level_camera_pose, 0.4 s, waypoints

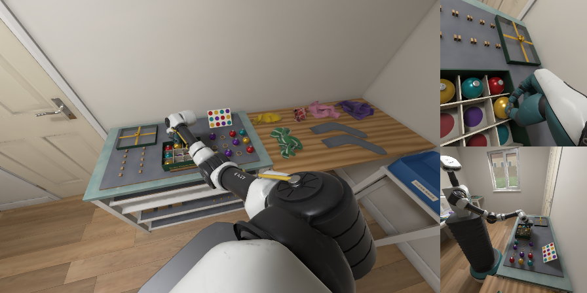R -250 631 584, 0 100 0, -88 0 47, 0, tips 16 36 124, 16 57 125, 6 45 62, -11 43 56, -22 42 51. Base. Head -42 49. Camera 717, 0 75 66, 100 0 0
R437658396500600500412500547000t500500500i500500500m500500500r500500500l500500500 B500500500 E500500

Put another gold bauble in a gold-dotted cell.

R437661396500600500412500547001t502512496i501488495
